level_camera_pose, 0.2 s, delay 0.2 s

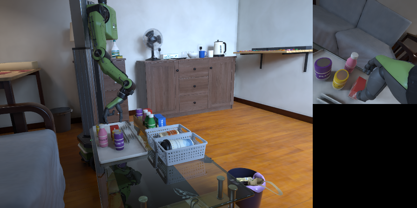R -258 369 1136, 2 99 -12, -95 -2 -32, 58, tips 15 11 124, 24 83 125, 7 83 126, -10 40 66. Base. Camera 903, -1 24 97, 100 4 0
R435592534502599488405498468058t500500500i500500500m500500500r500500500 B500500500

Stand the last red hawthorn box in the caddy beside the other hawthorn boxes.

R435597534506599489406502467058
